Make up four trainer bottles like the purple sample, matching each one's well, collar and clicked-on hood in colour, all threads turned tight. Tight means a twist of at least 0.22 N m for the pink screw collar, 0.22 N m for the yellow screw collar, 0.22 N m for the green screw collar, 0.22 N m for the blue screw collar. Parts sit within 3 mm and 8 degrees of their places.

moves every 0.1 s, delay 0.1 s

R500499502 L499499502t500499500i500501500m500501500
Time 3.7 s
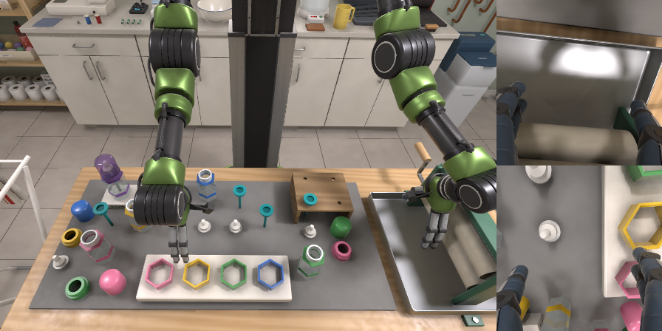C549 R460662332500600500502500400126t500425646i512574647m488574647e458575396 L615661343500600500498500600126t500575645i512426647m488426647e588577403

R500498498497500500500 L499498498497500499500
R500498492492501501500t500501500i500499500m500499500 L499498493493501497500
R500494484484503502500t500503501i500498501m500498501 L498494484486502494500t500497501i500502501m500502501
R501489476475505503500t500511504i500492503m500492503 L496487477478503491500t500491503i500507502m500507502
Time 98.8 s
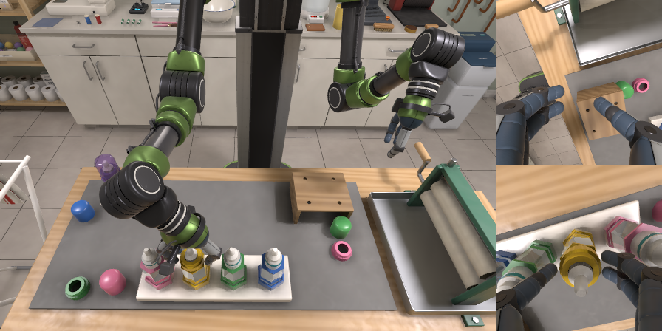C549 R470646308499600500400499500056t500463645i512535646m488536647e458595393 L593624374500600500464500407036t500527645i512473647m488474647e582634445

R502498503500453499500m500495500
R501498503501472499500t500505500i500495500m500495500
R501498503501488499500t500505500i500495500m500495500
R500499503500500500500t500504499i500497499m500497499
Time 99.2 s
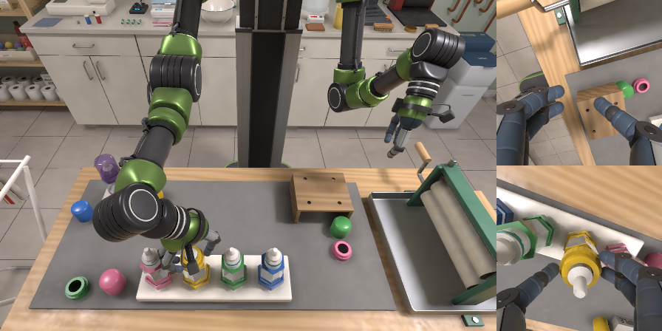C549 R471646308500600500412500453048t500467646i512532647m488532647e459583386 L593624374500600500464500407036t500527645i512473647m488474647e582634445

R500499502500521500500t500512497i500491498m500491498
R500500502500541500500t500520493i500484496m500484496
R499499501500557500500t500520493m500483496
R500499502500564499500t500519494i500484496
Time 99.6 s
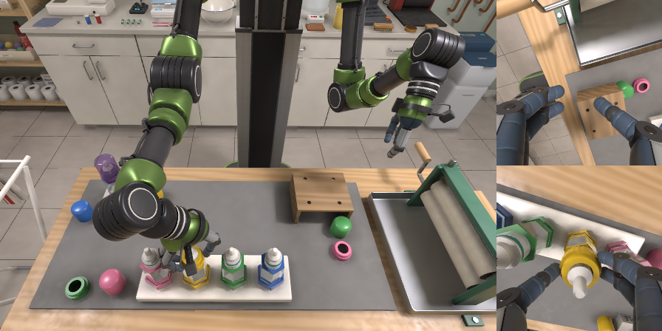C549 R470647307499600500403499475043t500471644i512530646m488531646e458593391 L593624374500600500464500407036t500527645i512473647m488474647e582634445

R501498502499567499500t500517496i500485497
R501498502499568499500t500516497m500484497
R501498501499568499500t500515497i500486497m500485497
R501498501499568499500i500487497m500486497
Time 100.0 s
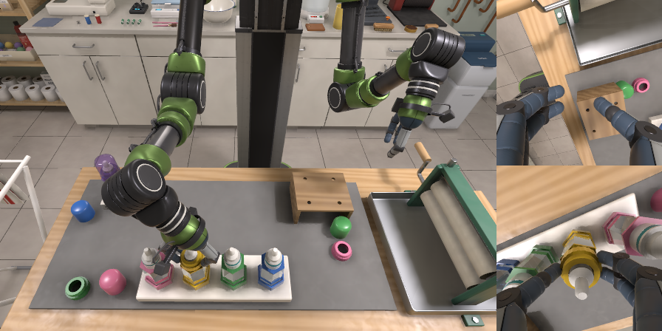C549 R470647307499600501411499546043t500470645i512529646m488531646e459607402 L593624375500600500464500407036t500527645i512473647m488474647e582634445

R500499501499568499500t500515496i500489497m500487497
R500499501498564499500t500514497i500490498m500488498
R500499500498546500500t500513497m500489498
Rt500509498i500493498m500492498
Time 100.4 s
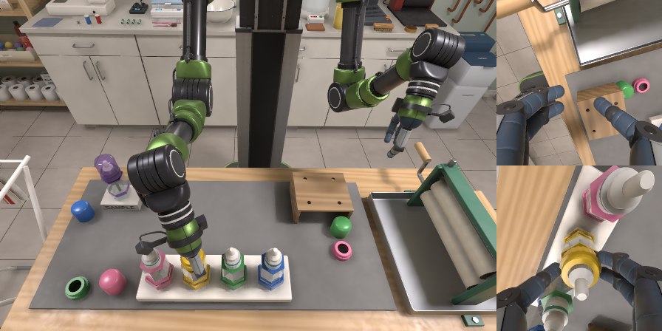C549 R470647307500600501463500593043t500470645i512529646m488531647e463614408 L593624374500600500464500407036t500527645i512473647m488474647e582634445

R501498500499508500500t500503499i500497499m500497499
R500498501500495500500t500499500i500501500m500501500
R500498501500476500500t500498500i500502500m500502500
R500498502500458501500t500497500i500503500m500503500
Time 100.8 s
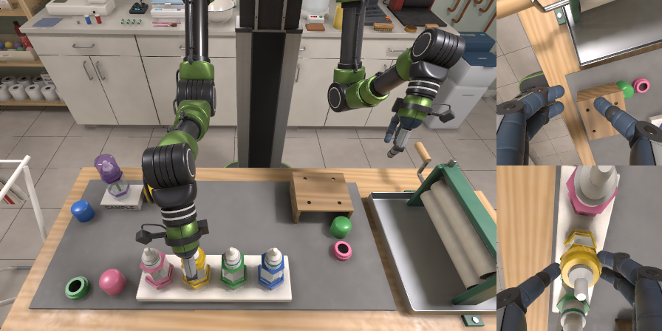C549 R470646307500600500473500596046t500468645i512531646m488532647e463613408 L593624374500600500464500407036t500527645i512473647m488474647e582634445

R500499502500444500500t500496500i500504500m500504500
R501499502500438500500t500495500i500505500
R500499501500435499500
R501498501499434499500
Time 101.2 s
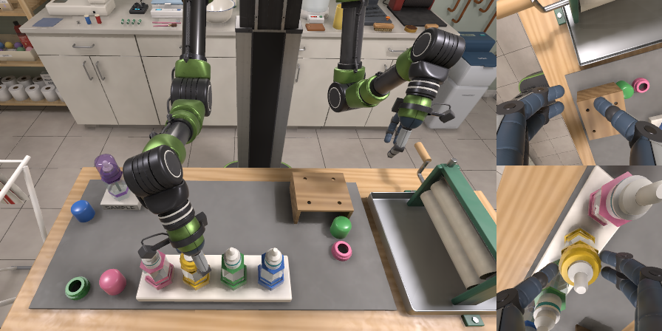C549 R470646308499600501425499566055t500464645i512535646m488536647e460608403 L593624375500600500464500407036t500527645i512473647m488474647e582634445

R501498501499434499500
R500498502500435499500
R501498502500435499500
R501498502501438498500t500504500i500496500m500496500
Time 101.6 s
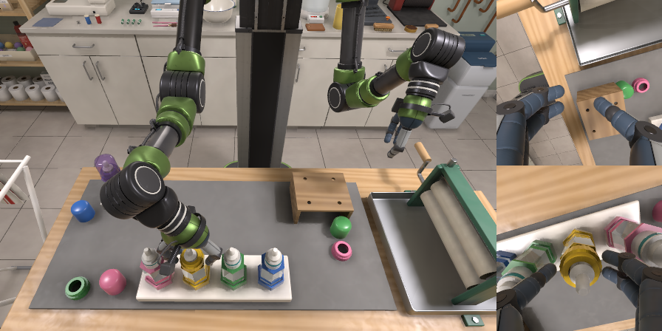C549 R470647308498600500400498509057t500463645i512536646m488536647e458600396 L593624374500600500464500407036t500527645i512473647m488474647e582634445

R501498503501453498500t500505500i500495500m500495500
R501498503501472499500m500495500
R501498504500488499500t500505500i500495500m500495500
R500499503500497500500t500502500i500498500m500498500
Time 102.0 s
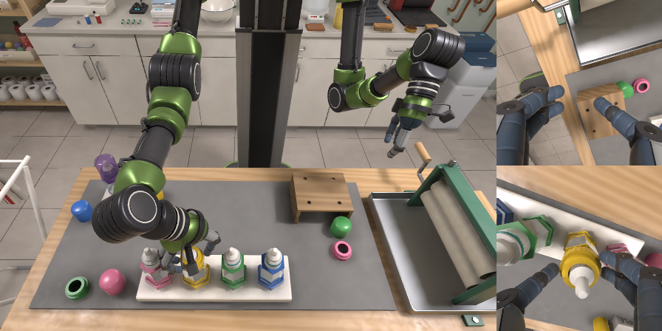C549 R470647308500600500412500453049t500467645i512532646m488532647e459583386 L593624374500600500464500407036t500527645i512473647m488474647e582634445

Rt500511498i500492499m500491498
Rt500520494i500485496m500484496
Rt500524492i500482495m500481495
Rt500520494i500483496
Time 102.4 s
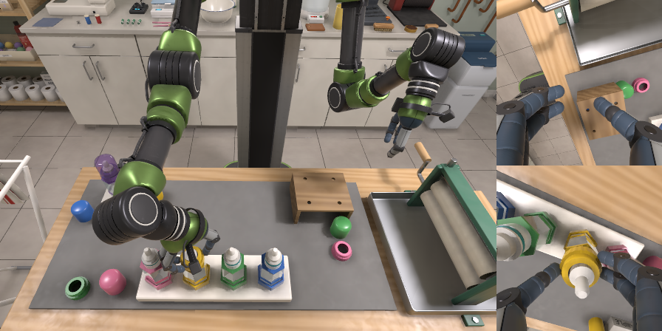C549 R470647308500600500412500452044t500470645i512530646m488531646e459583386 L593624375500600500464500407036t500527645i512473647m488474647e582634445

hold
Rt500518495i500484496m500482496
R500498502499503500500t500517496i500485497m500483496
R500499502499521500500t500516496m500484496
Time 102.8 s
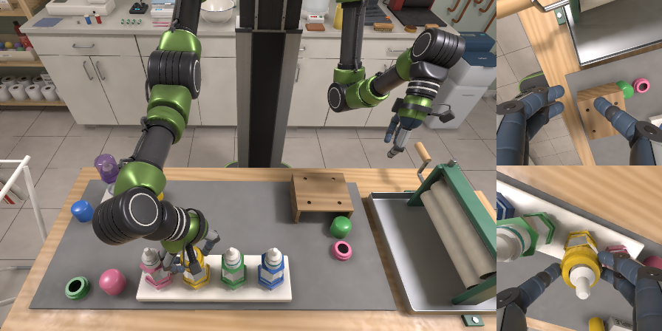C549 R470647308500600500412500452043t500470644i512530646m488531646e459583386 L593624374500600500464500407036t500527645i512473647m488474647e582634445

R500499502500541500500i500486497
R500499502500556500500t500516496m500485497
R500499502500564499500i500487497
R501499502499567499500t500515496
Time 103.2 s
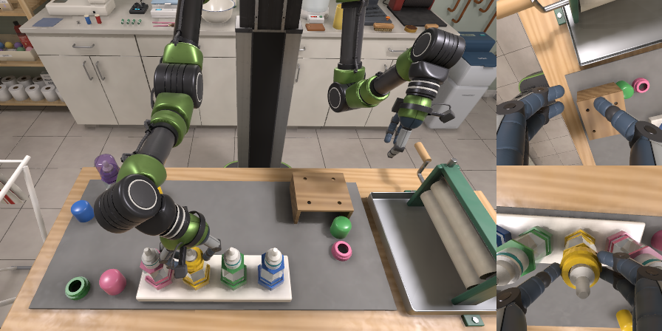C549 R470647307499600500400499502044t500470645i512530646m488531647e458598394 L593624374500600500464500407036t500527645i512473647m488474647e582634445

R501499502499568499500i500488497
R501498501499568499500
R500499501499568499500m500486497
R500499501499568499500t500514497
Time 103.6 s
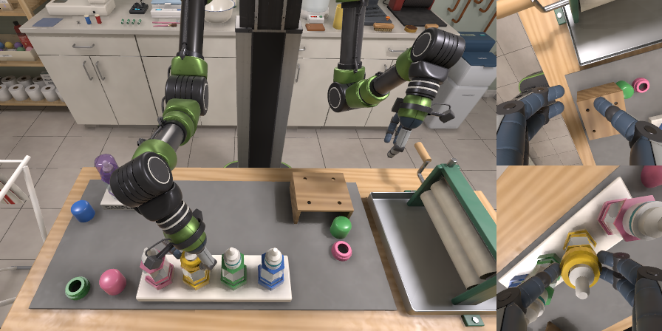C549 R470647307500600501427499569044t500470645i512530646m488531647e460610404 L593624374500600500464500407036t500527645i512473647m488474647e582634445

R500499501499564500500
R501498500499546500500
Rt500511498i500491498m500490498
R500498500499507501500t500504499i500497499m500497499
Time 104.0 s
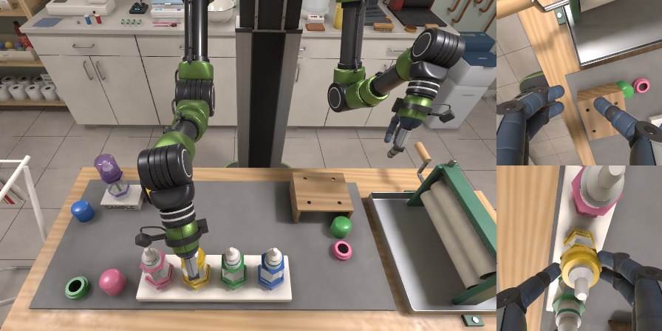C549 R470647307501600500475500597044t500469645i512530646m488531647e464614408 L593624374500600500464500407036t500527645i512473647m488474647e582634445

R500498501499495501500t500499500i500501500m500501500
R500499502500476501500t500498500i500502500m500502500
R500499502500458500500t500497500i500503500m500503500
R500499502500444500500t500496500i500504500m500504500
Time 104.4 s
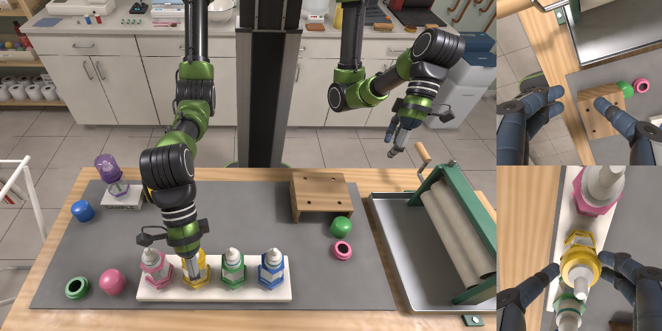C549 R470647307499600500458499591049t500467645i512532646m488533647e463613407 L593624374500600500464500407036t500527645i512473647m488474647e582634445

R500499501500438499500t500496500i500504500m500504500
R500499501500435499500
R500498501499435499500
R501498501499434499500
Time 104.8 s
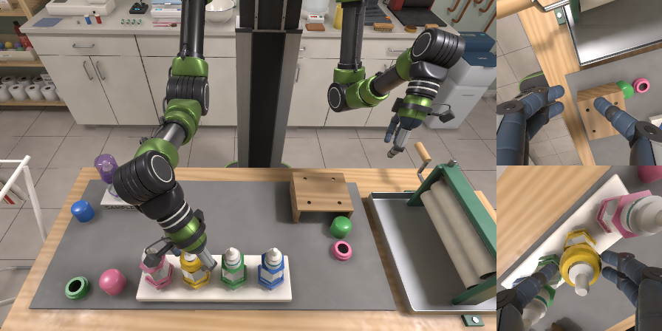C549 R470647308499600501410499543056t500463645i512536646m488536647e459606400 L593624374500600500464500407036t500527645i512473647m488474647e582634445

R501498502500435499500
R501498502500434499500
R501498502500438499500t500504501i500496501m500496500
R501497503501453498500t500512501i500488501m500488500
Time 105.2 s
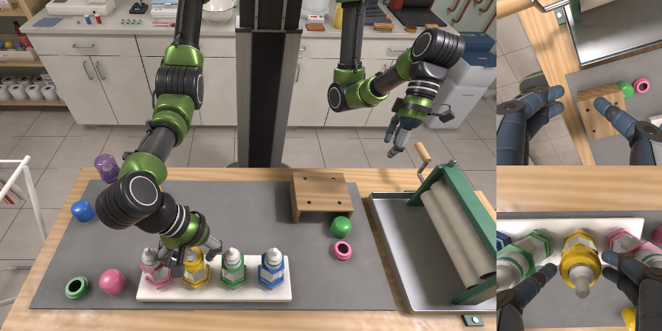C549 R470647307499600499404499474055t500464645i512535646m488536647e458591390 L593624374500600500464500407036t500527645i512473647m488474647e582634445

R501498503501472499500t500512500i500488500m500488500
Rt500503499i500497499m500497499
R500499503500497500500t500511496i500492497m500492497
Rt500520493i500485496m500485496
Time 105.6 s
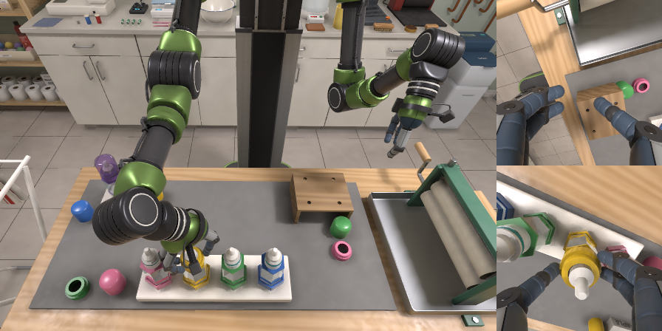C549 R470647308500600500412500452046t500468646i512531647m488531647e459583386 L593624374500600500464500407036t500527645i512473647m488474647e582634445

Rt500525491i500481495m500481495
Ri500481495
Rt500524492i500479494m500479495
hold
hold
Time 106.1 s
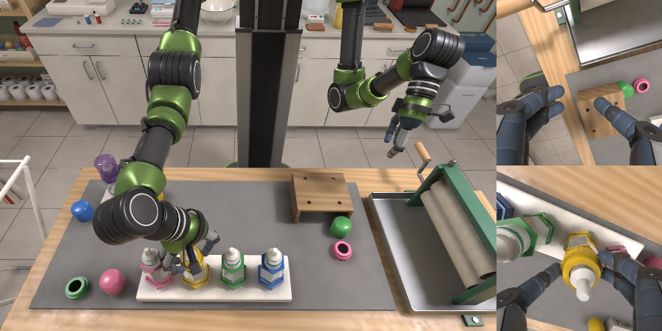C549 R470647308500600500412500452043t500471644i512530646m488531646e459583386 L593624374500600500464500407036t500527645i512473647m488474647e582634445

R500499502500517500500
R500499502500534500500
R500499502500548499500
R500498502499553499500
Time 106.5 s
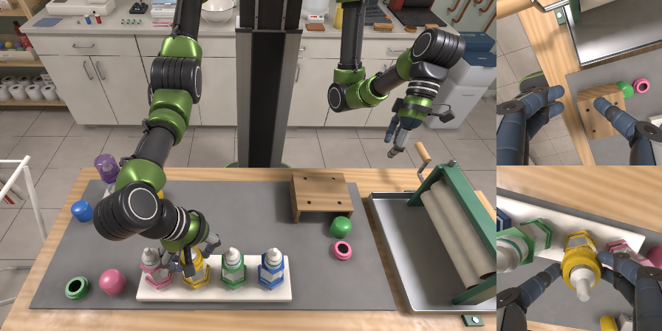C549 R470647307499600500402499478043t500471644i512530646m488531646e458592390 L593624374500600500464500407036t500527645i512473647m488474647e582634445

R501498502499555499500
R501498502499555499500
R501498502500548499500
R501499501500540499500
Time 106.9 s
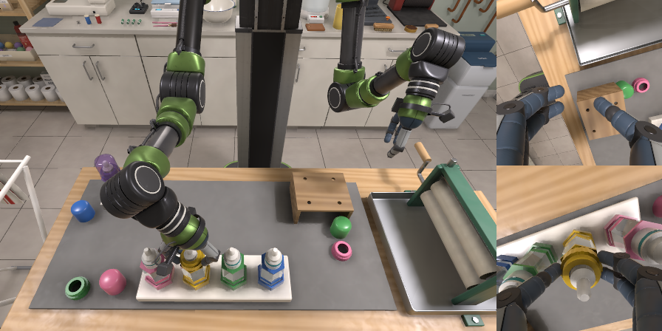C549 R470647307499600500407499536043t500471644i512530646m488531646e459604399 L593624375500600500464500407036t500527645i512473647m488474647e582634445

R501499501499533499500
R501499501499530499500
R500499501499529500500
R500499501499529500500
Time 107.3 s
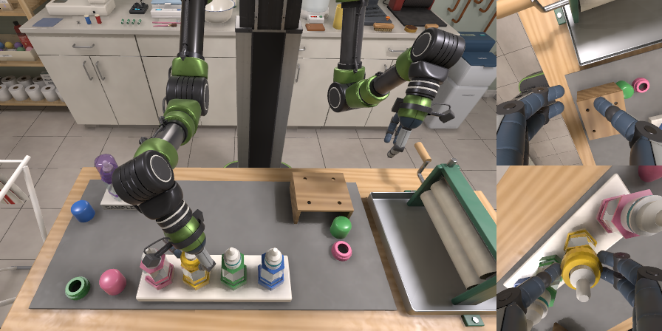C549 R470647307500600500422500563043t500471644i512530646m488531646e460608403 L593624374500600500464500407036t500527645i512473647m488474647e582634445

R500499501499528500500
R500499501499528500500
R500499501500528500500
R500499500500529500500
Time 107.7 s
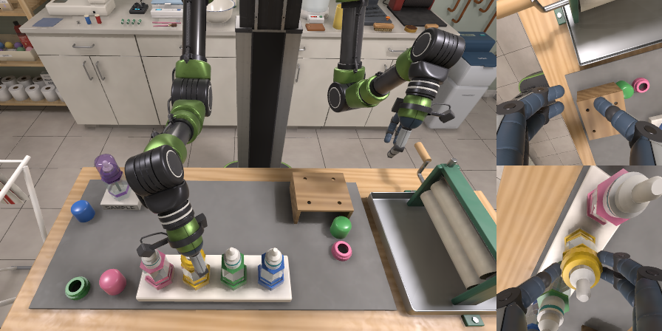C549 R470647307500600500448500586043t500471644i512530646m488531646e462612407 L593624374500600500464500407036t500527645i512473647m488474647e582634445

R500499500500529500500
R500499501499527500500
R500499501500498500500
hold
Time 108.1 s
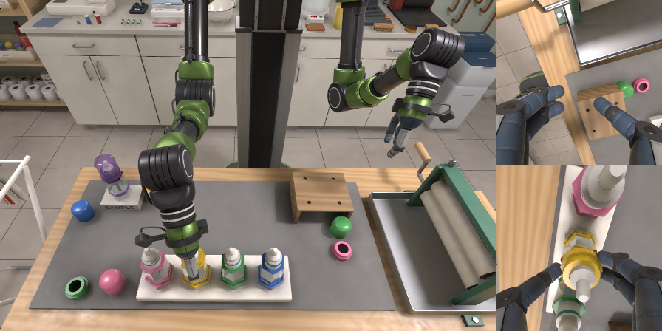C549 R470647307500600500470500595042t500471644i512529646m488531646e463613408 L593624374500600500464500407036t500527645i512473647m488474647e582634445

hold
hold
hold
Rt500520494i500484496m500482495
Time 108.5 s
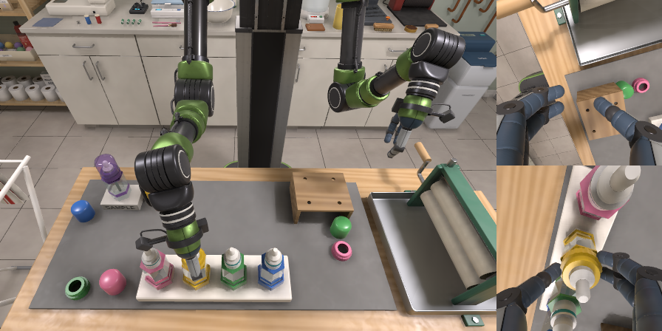C549 R470647307500600501460499592043t500471644i512529646m488531646e463613407 L593624374500600500464500407036t500527645i512473647m488474647e582634445

Rt500508498i500493499m500492499
Rt500499500i500501500m500501500
Rt500498500i500502500m500502500
Rt500498500i500503500m500503500
Rt500497500i500504500m500504500
Rt500493500i500506500m500506500
Rt500494501m500504500
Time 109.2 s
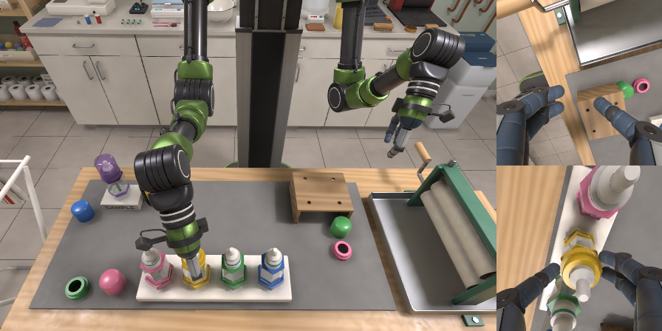C549 R470647307500600501460499592049t500467645i512533646m488534647e463613407 L593624374500600500464500407036t500527645i512473647m488474647e582634445

Rm500502500
hold
Rt500499500
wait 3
R500497501
R500489501
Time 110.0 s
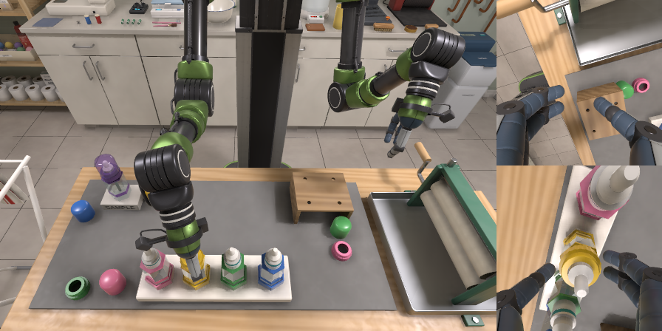C549 R470647307500600501460499592060t500461645i512538646m488538647e463613407 L593624374500600500464500407036t500527645i512473647m488474647e582634445

R500478501
R500459502
R501443502
R510440504500498501500
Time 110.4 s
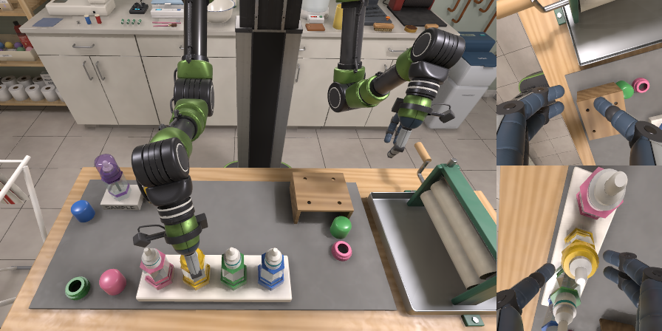C549 R470639307500600501461499592060t500461645i512538646m488538647e463611405 L593624374500600500464500407036t500527645i512473647m488474647e582634445

R523449506499496501500
R542470510499492502500
R559490513499488503500
R572505516499485503500
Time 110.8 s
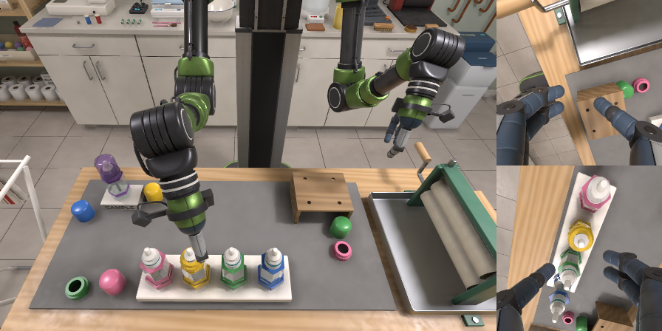C549 R478625309498600499456500590060t500461645i512538646m488538647e468608403 L593624374500600500464500407036t500527645i512473647m488474647e582634445

R577513517498484503500
R579515518498484503500
R580516518497484503500
R580516518497484503500
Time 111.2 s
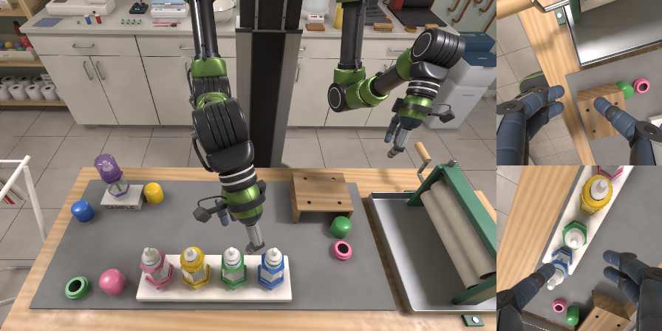C549 R502628314495600497441499581060t500461645i512538646m488538647e479610407 L593624374500600500464500407036t500527645i512473647m488474647e582634445

R580517518497484503500
R579516518497484502500
R580516518497484502500
R579516518496484502500
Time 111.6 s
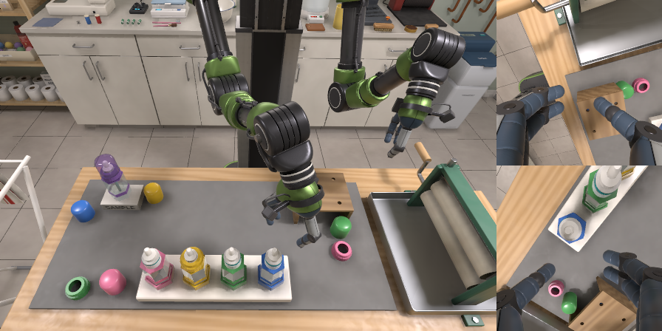C549 R524633319492599493429499571060t500461645i512538646m488538647e487611410 L593624374500600500464500407036t500527645i512473647m488474647e582634445

R579516518496484502500
R576518517496484502500
R572520516496485501500
R556530513497488501500
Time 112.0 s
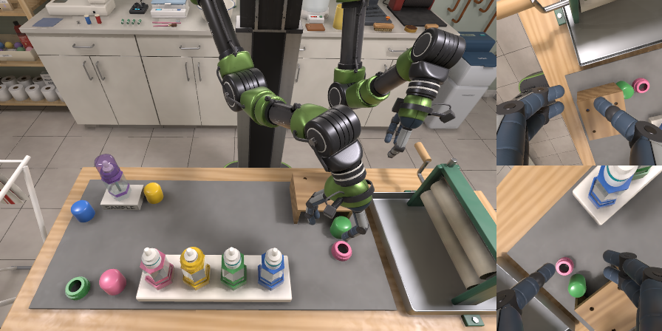C549 R550639324491599488418499557060t500461645i512538646m488538647e498608412 L593624374500600500464500407036t500527645i512473647m488474647e582634445

R538541510498492500500
R520552506
R508559503
R502553502
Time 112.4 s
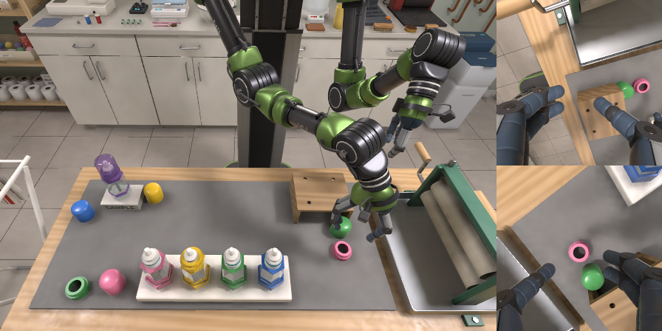C549 R565650327491598485412499548060t500461645i512538646m488538647e504606414 L593624375500600500464500407036t500527645i512473647m488474647e582634445

R500543502
R499527502
R499514502
hold
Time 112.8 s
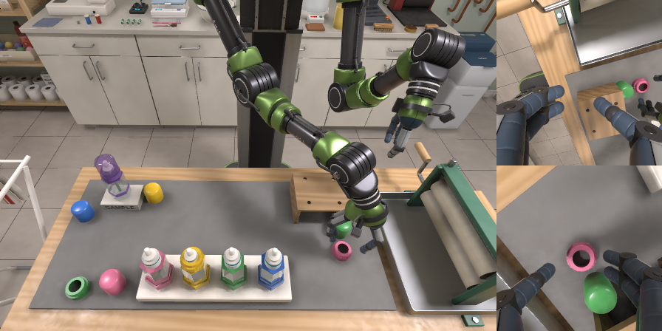C549 R566666327491598485412500548060t500461645i512538646m488538647e504607415 L593624374500600500464500407036t500527645i512473647m488474647e582634445

R499501501
hold
hold
R498507500
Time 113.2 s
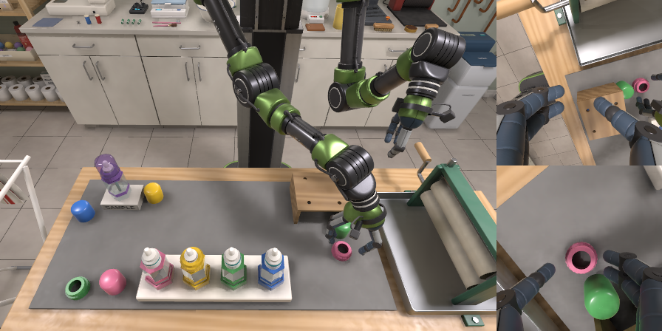C549 R566667327492598485412500548060t500461645i512538646m488538647e504607415 L593624375500600500464500407036t500527645i512473647m488474647e582634445

R497514500
R497520500
R498522500t500504500i500496500m500496500
R498519501t500505500i500495500m500495500
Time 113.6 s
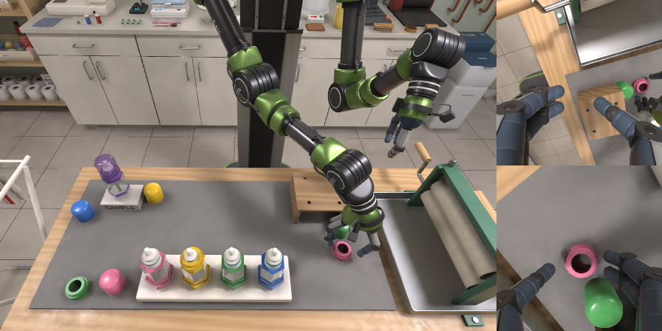C549 R565671327492598485412500548060t500461645i512538646m488538647e504606414 L593624374500600500464500407036t500527645i512473647m488474647e582634445

R499515501t500505500m500495500
Rt500505500i500495500m500495500
R499503501t500505500i500495500m500495500
Rt500502500i500498500m500497500
